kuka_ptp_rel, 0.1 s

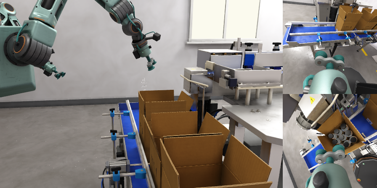R joints 154 -1 -45 122 -24 -7 -138, 474 -495 423, 45 -22 -87, -85 -40 -34, 40. L joints 131 36 19 142 -20 18 87, 409 86 324, 36 -75 -55, -92 -38 -7, 40. Torso joints 626. Camera -417 -1115 578, 77 59 -25, 61 -79 0

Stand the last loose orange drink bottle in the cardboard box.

END
